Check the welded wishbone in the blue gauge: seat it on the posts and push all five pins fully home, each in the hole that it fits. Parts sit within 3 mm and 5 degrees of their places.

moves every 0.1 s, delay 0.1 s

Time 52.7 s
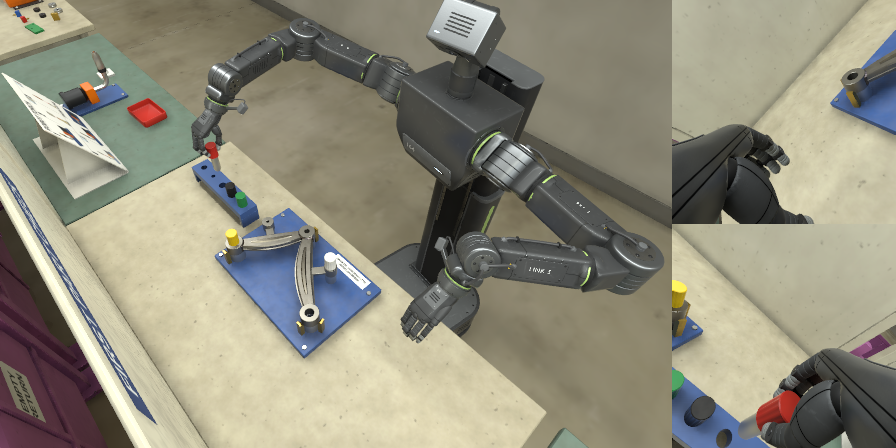C550 R409692489500600500425500434022t513521604i518555606m504556605r490548602l477550592e477648561 L539698357500600500584500554052t513493605i518429606m503428606r490428602l477426592e635663367

R518490473e496488488
R525489462e495487484
R531490452500498500500e493486478
R534493447500495500500e492486473
R536496444500494500500e491487469
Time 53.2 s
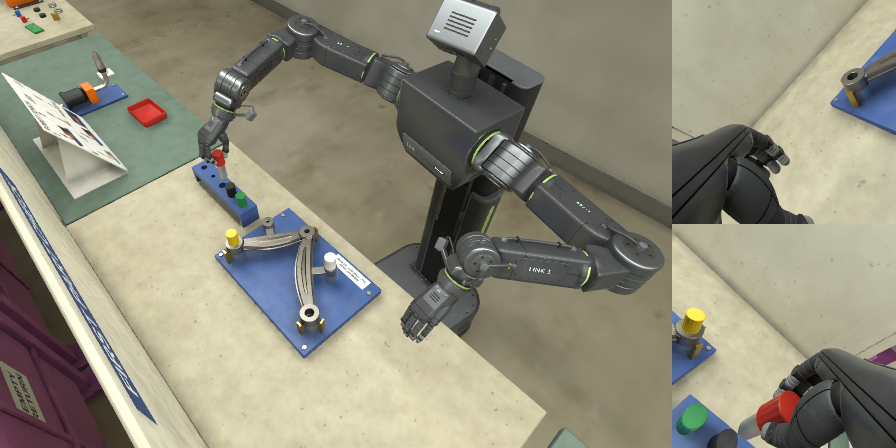C550 R420688473500600500426500432022t513521604i518555606m504556605r490548602l477550592e474643554 L539698357500600500584500554052t513493605i518429606m503428606r490428602l477426592e635662367

R537498443500494500500e491487465
R537498443499494500500e491489462
R538499443499494500500e493488459
R537499443499494500500e494489457
R537498443499494500500e496489454
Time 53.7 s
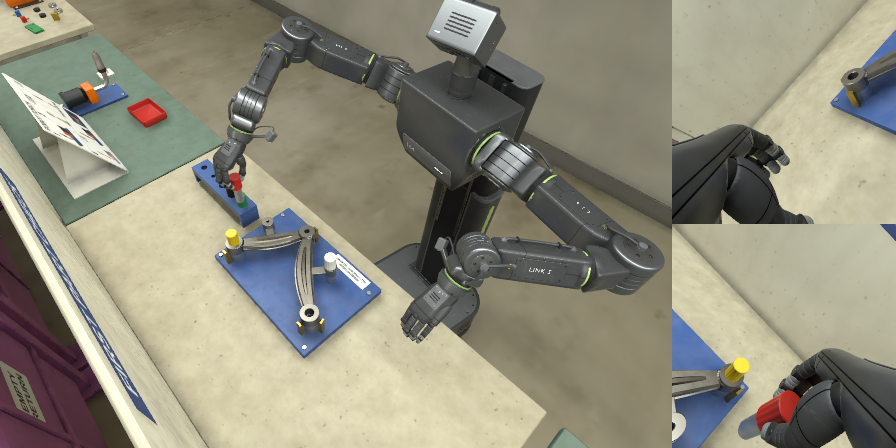C550 R433688451500600500432500427022t513521604i518555606m504556605r490548602l477550592e472638542 L539698357500600500584500554052t513493605i518429606m503428606r490428602l477426592e635662367

R537498443499494500500
R537498443500495500500
R537499443500495500500
R537499443499494500500e505496447
R537499443499494500500e508497447
